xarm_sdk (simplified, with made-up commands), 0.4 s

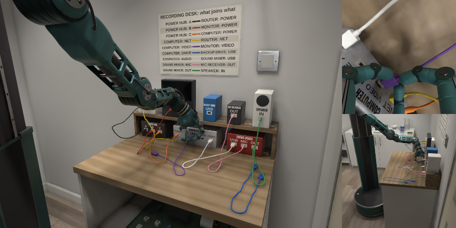R 421 479 37, 10 15 -98, -99 8 -9, 16, tips 0 -20 138, 9 5 131, -16 9 138. Base. Camera 261 -478 430, 8 96 -26, 100 -8 -2
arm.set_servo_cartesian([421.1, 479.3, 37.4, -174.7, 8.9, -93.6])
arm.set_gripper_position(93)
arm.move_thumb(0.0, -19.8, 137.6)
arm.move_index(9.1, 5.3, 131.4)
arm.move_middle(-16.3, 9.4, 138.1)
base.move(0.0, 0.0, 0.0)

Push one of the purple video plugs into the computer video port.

arm.set_servo_cartesian([425.6, 484.4, 36.3, -175.1, 8.4, -93.7])
arm.set_gripper_position(9)
arm.move_thumb(0.0, -11.0, 132.0)
arm.move_index(8.7, 5.6, 131.7)
arm.move_middle(-5.0, 3.0, 129.9)
